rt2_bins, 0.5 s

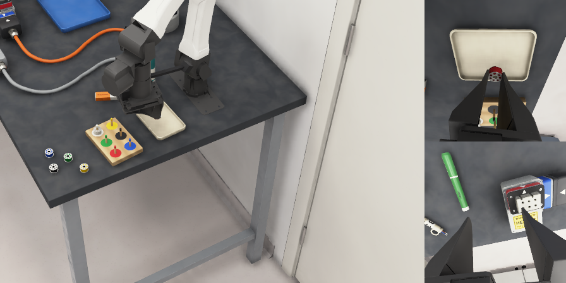R 397 -295 916, -6 4 -100, 5 100 3, 75. L 217 370 844, -1 -2 -100, 14 99 -2, 19. Camera 817 1515 2104, -39 -57 -73, -85 52 5

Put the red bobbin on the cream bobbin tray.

0 128 128 128 128 128 128 0 127 126 119 126 115 123 223
